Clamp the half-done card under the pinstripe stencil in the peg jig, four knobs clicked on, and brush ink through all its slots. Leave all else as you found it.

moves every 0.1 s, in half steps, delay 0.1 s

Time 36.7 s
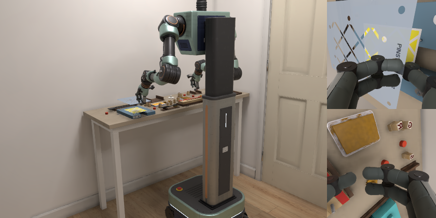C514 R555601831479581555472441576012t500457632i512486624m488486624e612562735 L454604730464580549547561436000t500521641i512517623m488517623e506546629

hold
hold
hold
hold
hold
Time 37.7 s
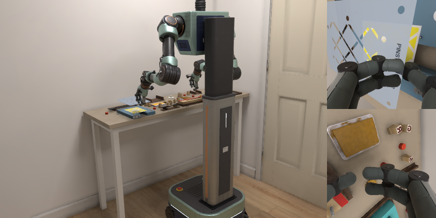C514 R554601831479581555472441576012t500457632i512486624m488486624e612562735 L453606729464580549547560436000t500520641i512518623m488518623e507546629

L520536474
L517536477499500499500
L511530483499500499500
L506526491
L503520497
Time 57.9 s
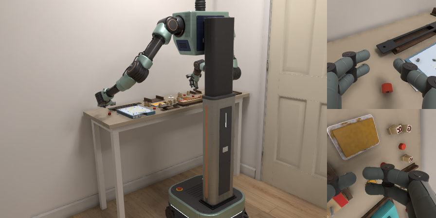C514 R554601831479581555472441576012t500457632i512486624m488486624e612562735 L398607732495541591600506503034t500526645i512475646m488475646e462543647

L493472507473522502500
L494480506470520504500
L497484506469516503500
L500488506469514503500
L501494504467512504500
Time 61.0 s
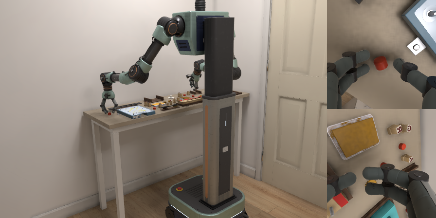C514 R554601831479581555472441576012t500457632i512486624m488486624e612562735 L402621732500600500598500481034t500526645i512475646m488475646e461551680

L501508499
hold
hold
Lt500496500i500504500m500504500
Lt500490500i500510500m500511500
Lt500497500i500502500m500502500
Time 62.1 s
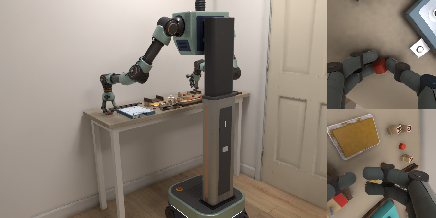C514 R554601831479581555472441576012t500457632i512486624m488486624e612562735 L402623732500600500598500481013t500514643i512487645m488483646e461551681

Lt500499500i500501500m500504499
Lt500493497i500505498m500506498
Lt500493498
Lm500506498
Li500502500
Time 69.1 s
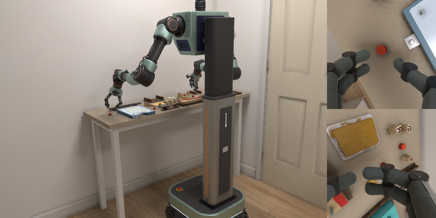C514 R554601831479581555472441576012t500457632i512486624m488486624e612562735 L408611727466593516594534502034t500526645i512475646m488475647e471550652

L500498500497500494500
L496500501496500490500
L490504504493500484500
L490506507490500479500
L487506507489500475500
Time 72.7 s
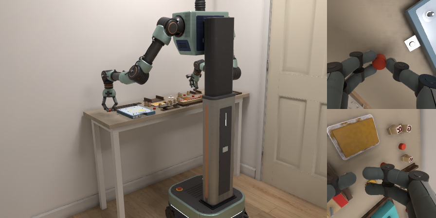C514 R554601831479581555472441576012t500457632i512486624m488486624e612562735 L404615729496600502600504500011t500514645i512485646m488486646e462551671

L535446484513500530500
L542446480514502528500
L562456471511508523500
L582466463504512516500
L590480460499514507500
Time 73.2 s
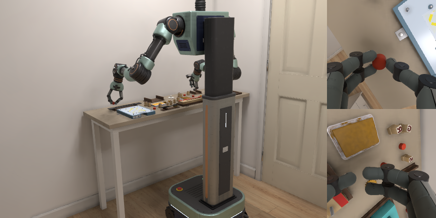C514 R554601831479581555472441576012t500457632i512486624m488486624e612562735 L414602724471595513596529499011t500514645i512485646m488486646e467545645

L592492459494516500500
L590498457493516496500
L590500457491516494500
L579500463493514496500
L566498467494512497500
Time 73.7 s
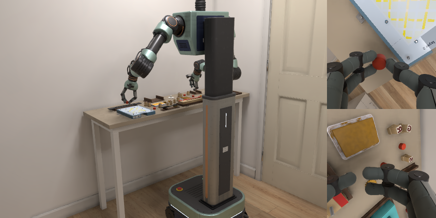C514 R554601831479581555472441576012t500457632i512486624m488486624e612562735 L439600713472595513594530484011t500514645i512485646m488486646e472534628

L551498474494510497500
L532498484
L518498493499502499500
hold
hold
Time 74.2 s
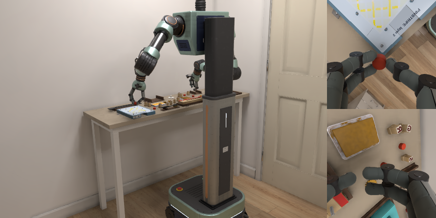C514 R554601831479581555472441576012t500457632i512486624m488486624e612562735 L451600707475596512593528476011t500514645i512485646m488486646e476530622

L500500500
hold
L499506501497500494500
L494514503496500490500
L489524506493500484500
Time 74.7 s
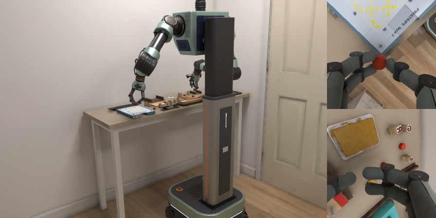C514 R554601831479581555472441576012t500457632i512486624m488486624e612562735 L451601707478597511594524475011t500514645i512485646m488486646e476531623

L484532507489500480500
L483534509489500477500
L484534507490500479500
L489530506493500484500
L494524503494500489500
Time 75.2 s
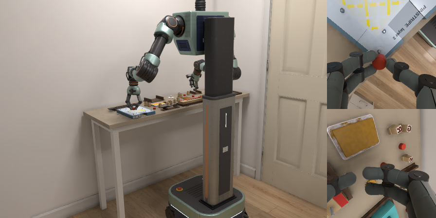C514 R554601831479581555472441576012t500457632i512486624m488486624e612562735 L447610709497600502597504474011t500514645i512485646m488486646e477541633

L499520501
L501520499
L503516500
L501512499
L500510500
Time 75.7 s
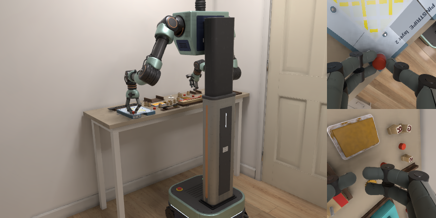C514 R554601831479581555472441576012t500457632i512486624m488486624e612562735 L446616709500600500597500474011t500514645i512485646m488486646e480547638

L500508500
L503504500
hold
L501500499
hold
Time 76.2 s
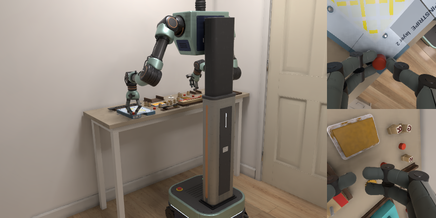C514 R554601831479581555472441576012t500457632i512486624m488486624e612562735 L446618709500600500597500474011t500514645i512485646m488486646e481548639

Lt500492497i500506498m500507497
Lt500497499i500502499m500503499
Lt500501500i500499500m500499500
Lt500502500i500498500m500498500
Lt500503500i500497500m500497500
Lt500504500i500496500m500496500
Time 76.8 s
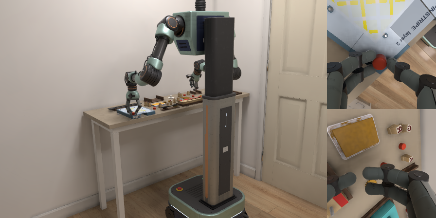C514 R554601831479581555472441576012t500457632i512486624m488486624e612562735 L446618709500600500597500474015t500516645i512484646m488484646e481548639

Lt500509500i500491500m500491500
Li500493500
Lt500506500
Li500498501
L501496501
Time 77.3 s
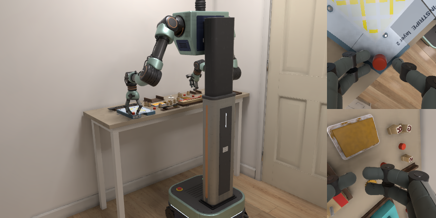C514 R554601831479581555472441576012t500457632i512486624m488486624e612562735 L446618709500600500597500474033t500525645i512475646m488475646e481548639

L501486501
L500476500
L490476501
L479484504
L472492509
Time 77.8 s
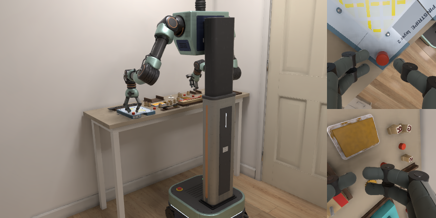C514 R554601831479581555472441576012t500457632i512486624m488486624e612562735 L445614710500600500597500474034t500526645i512474647m488475646e478546638

L472498509
L483504506
L493510501
L501512499
L501516499t500500501
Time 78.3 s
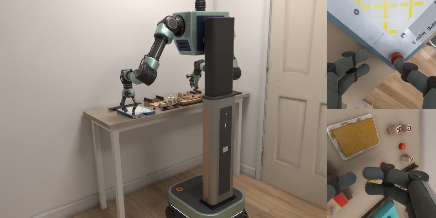C514 R554601831479581555472441576012t500457632i512486624m488486624e612562735 L439614711500600500597500474035t500526645i512474647m488475646e475547641

L501522499
L499526499
L497530500501500501500t500502502
L496536499t500503503
hold
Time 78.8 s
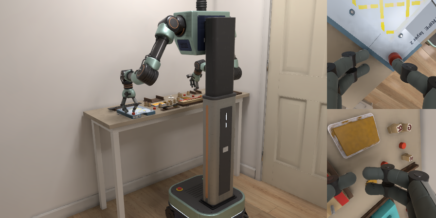C514 R555601831479581555472441576012t500457632i512486624m488486624e612562735 L440615711502600499596498473032t500524643i512474647m488475646e475547642

Lt500505504
Lt500506505
hold
R494500503t500494508i500523517m500523517 L494532500t500507505
R499500513496502499500t500495513i500539522m500539522 L494520500t500507505
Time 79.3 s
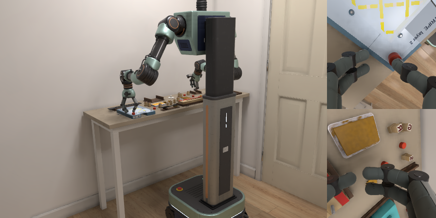C514 R555601831479581555472441576013t500457632i512487625m488487625e612562735 L440615711503600499596497473032t500524644i512474647m488475646e475548642

R504500524489504497500m500535518 L496502499t500507505
R512498537482504499500t500498506 L500484497503498508500
R523498545477506497500t500496502 L506466497504498513500t500505502
R530500547477506497500t500496501 L514454494509500520500t500499499
R530498544477506497500t500499500 L521452490513500527500t500496497
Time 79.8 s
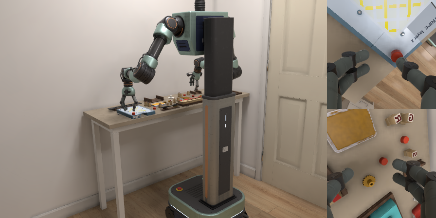C514 R558601840483588544474453585058t500449646i512524646m488524647e618563751 L439610711496600501596504474039t500531649i512474647m488475646e473544638

R523498531482506499500t500506500 L521458490513500530500
R514498520489504500500t500511500 L517464491511500525500
R507498510t500513500 L511472494510500518500
R503498503499500499500t500511500 L507480496506500511500
Rt500512500 L506490497503500506500
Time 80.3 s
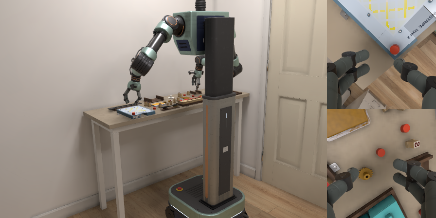C514 R562601846485593533477464590048t500459646i512525646m488525647e623560768 L444600709475596511593527475035t500527646i512474647m488475646e471531626

Rt500512500
R501500499t500502500i500499500m500498500
Rt500505498i500495499m500494498
Rt500503499i500499500m500499500
Rt500509498i500496499m500496499
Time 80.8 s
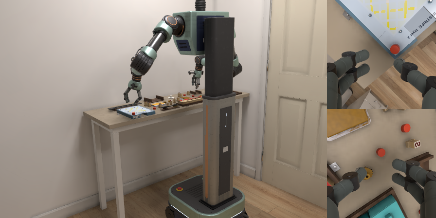C514 R562601846486593533477464590034t500471645i512522646m488522646e622560768 L444599709473596512593529476035t500527646i512474647m488475646e471530625

R501500499t500501501i500503501m500504501
Rt500500501
R501500499
hold
hold
R500506503496500499500
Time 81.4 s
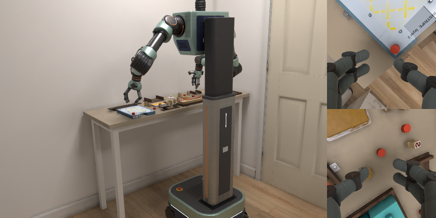C514 R562601846486593533477464590034t500473645i512525647m488525647e622561768 L444600709473596512593529476035t500527646i512474647m488475646e471530625

R497514508490500496500
R493520516483500494500
R492528520477500492500
R490534524474500489500
R489536523473502487500
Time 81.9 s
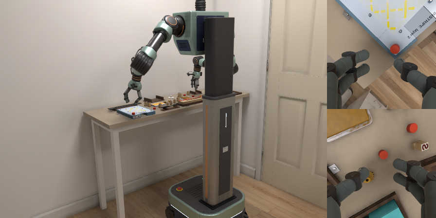C514 R561606849490597522475476594034t500473645i512525647m488525647e615560774 L444599709473596512593529476035t500527646i512474647m488475646e471530625

R492532520474500489500
R493526516480500492500
R497524508487500496500
R500526503494500497500
R501528501
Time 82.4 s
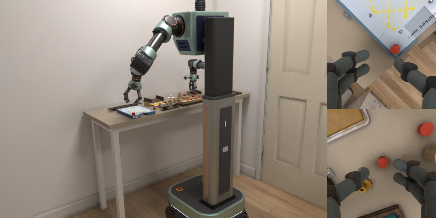C514 R558615853499600501474499597034t500473645i512525647m488525647e602557786 L444600709473596512593529476035t500527646i512474647m488475646e471530625

R500526500500500500500
R501524499
R501520499
R501512499
R503504500
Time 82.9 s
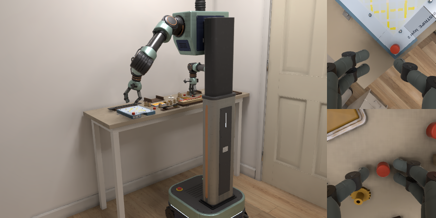C514 R558623854500600500474500597034t500473645i512525647m488525647e600557786 L444600709473596512593529476035t500527646i512474647m488475646e471530625

hold
R501498499
Rt500504500i500495500m500496500
Rt500512500i500489500m500488500
Rt500502500i500498500m500499500
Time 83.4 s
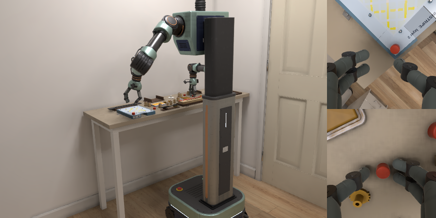C514 R558623854500600500474500597030t500476645i512522647m488523647e599557786 L444600709473596512593529476035t500527646i512474647m488475646e471530625

Rt500506498i500495498m500495498
Rt500505500i500495500m500495500
Rt500506499i500495499m500495499
Rt500508497i500494498m500493498
Rt500501500i500499500m500499500
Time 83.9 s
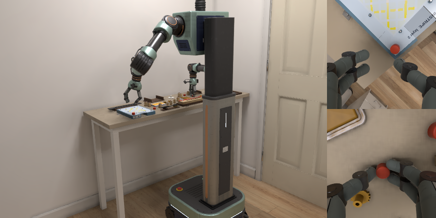C514 R558623854500600500474500597014t500484645i512515646m488516646e599557786 L444600709473596512593529476035t500527646i512474647m488475646e471530625

Rt500504499i500496499m500497499
Rt500509497i500493498m500493498
R501496499t500512495i500491497m500491497
R501484499i500491497m500491497
R503470500
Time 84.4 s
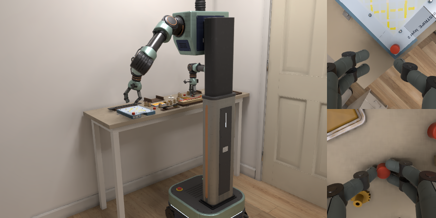C514 R558623854500600500474500597011t500486644i512514646m488515646e599557786 L444600709473596512593529476035t500527646i512474647m488475646e471530625

R506460494506500503500
R507456487513500504500
R510452479520500508500
R511450474526500511500
R511448474530500513500
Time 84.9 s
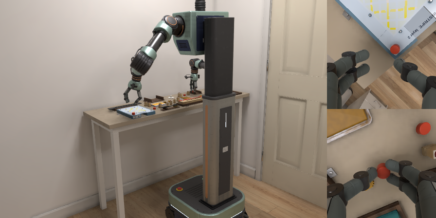C514 R559611851495599512475487596011t500486644i512514646m488514646e607559781 L444600709473596512593529476035t500527646i512474647m488475646e471530625

R503448483531500514500
R477460511524500513500
R454474541518500510500
R445490553510500507500
R448500553506498506500
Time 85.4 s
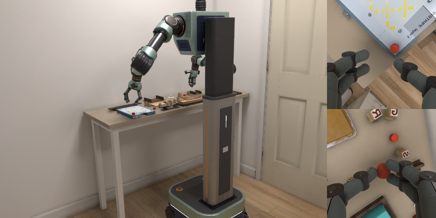C514 R553601854484593534478463590011t500486644i512514646m488514646e612561773 L444599709473596512593529476035t500527646i512474647m488475646e471530625

R463502540
R479498524
R493498510501500501500
R499498501
hold
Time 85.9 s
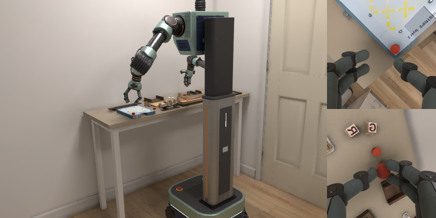C514 R546601862482592535478461589011t500486644i512514646m488514646e602560778 L444600709473596512593529476035t500527646i512474647m488475646e471530625

hold
hold
B499504501
B498511503
B496519505
B495527507
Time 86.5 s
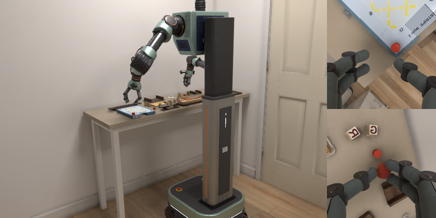C514 R544602861482592535477461589011t500486644i512514646m488514646e601560777 L443599708473596511593529476035t500527646i512474647m488475646e470530623

B494535509
B492541511
B491547512
B490552514
B489556515
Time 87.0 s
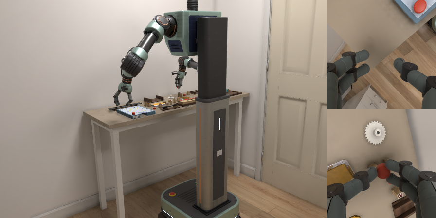C514 R524601845480592535474461588011t500486644i512514646m488514646e584560763 L429600688473596511593529479035t500527646i512474647m488475646e459530604

B487560516
B487563517
B487566517
B487568518
B486570519
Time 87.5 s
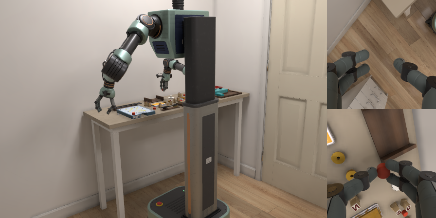C514 R492601816479592534469461587011t500486644i512514646m488514646e558560738 L407600653472596509595529485035t500527646i512474647m488475646e443530572

B486568518
B486566517
B487565517
B488561517
B488558516
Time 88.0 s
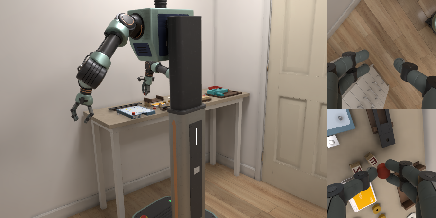C514 R459601781476592532463461584011t500486644i512514646m488514646e530560709 L385600613472596507595529492035t500527646i512474647m488475646e427530535

B489553514
B491548513
B492542511
B493535509
B494529508
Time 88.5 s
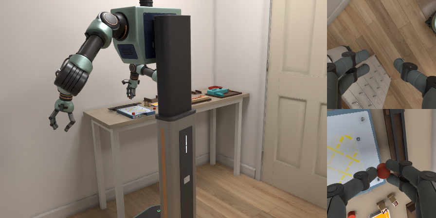C514 R435601754475592531458461582011t500486644i512514646m488514646e510560685 L371600582471596506596529497035t500527646i512474647m488475646e417530506

B496521506
B498513504
B499507502
hold
hold
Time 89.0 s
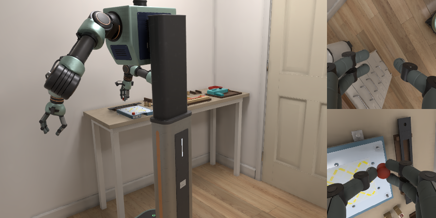C514 R427601743474592530456461581011t500486644i512514646m488514646e503560676 L366600570471596505596529499035t500527646i512474647m488475646e414530496

hold
hold
hold
R497504500496500496500
R492510503489500492500
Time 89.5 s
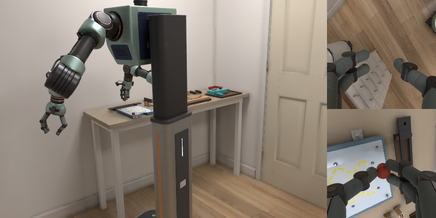C514 R427601744474592530456461581011t500486644i512514646m488514646e503560676 L366600571471596505596529499035t500527646i512474647m488475646e413530496

R483516506483500486500
R477522509479500482500
R475526509474500478500
R475526506474498478500
R479522504479498482500
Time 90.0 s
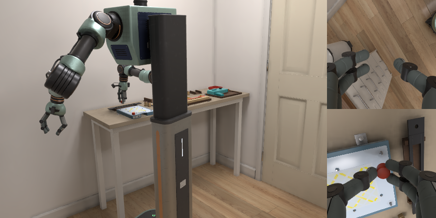C514 R423607745488598514452482586011t500486644i512514646m488514646e488554684 L366600571471596505596529499035t500527646i512474647m488475646e413530496

R486520503483500486500
R493522501489500492500
R500524500496500496500
R501520499
R500514500
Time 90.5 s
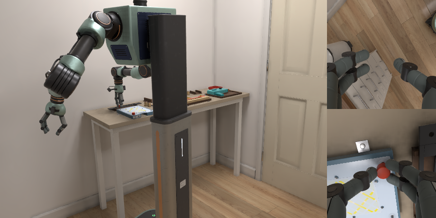C514 R419614746500600500450501587011t500486644i512514646m488514646e475545691 L366600571471596505596529499035t500527646i512474647m488475646e413530495

R503512500
R503510500
R503506500
Rt500510496i500490496
hold
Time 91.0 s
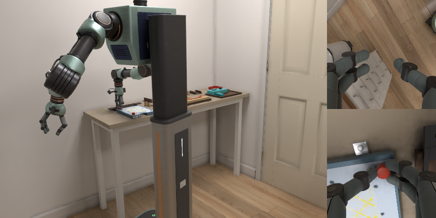C514 R419617746500600500451500587011t500486644i512514646m488514646e475544691 L366600571471596505596529499035t500527646i512474647m488475646e413530495

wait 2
Rt500508497i500493498m500494498
Rt500503499i500498499m500498499
Rt500499500i500501500m500501500
Rt500498500i500502500m500502500
Rt500497500i500503500m500503500
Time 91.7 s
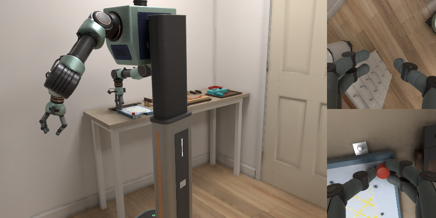C514 R419617746500600500451500587014t500484645i512515646m488516646e475544691 L366600571471596505596529499035t500527646i512474647m488475646e413530495

Rt500496500i500504500m500504500
R501498499t500492500i500509500m500508500
Rt500493500
Rt500495500
hold
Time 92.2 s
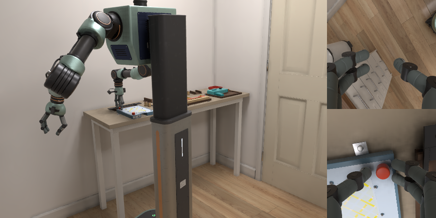C514 R419618746500600500451500587030t500476645i512523646m488523646e475544691 L366600571471596505596529499035t500527646i512474647m488475646e413530495

R503496500t500498501m500501501
R503486500
R501476501
R496476510
R490484521
R486492526
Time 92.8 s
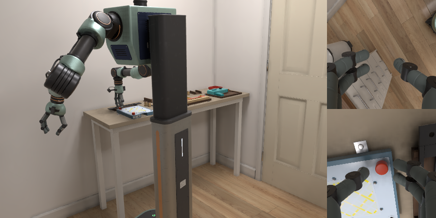C514 R418614747500600500451500587034t500473646i512525646m488525647e474544692 L366600571471596505596529499035t500527646i512474647m488475646e413530495

R486498526
R493504516
R500510506
R503512500
R503516497
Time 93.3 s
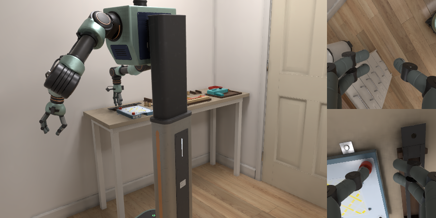C514 R415614752500600500451500587035t500473646i512525646m488525647e469536697 L366600571471596505596529499035t500527646i512474647m488475646e413530495

R503522500t500501500
R503528500
R503532500
R504534499
R504536499
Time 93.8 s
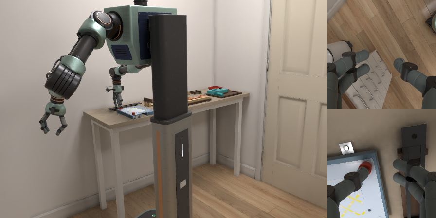C514 R415615752501600499451501587035t500472645i512525646m488525647e466532699 L366600570471596505596529499035t500527646i512474647m488475646e414530496

hold
Rt500502502
hold
R503532500
R503518500
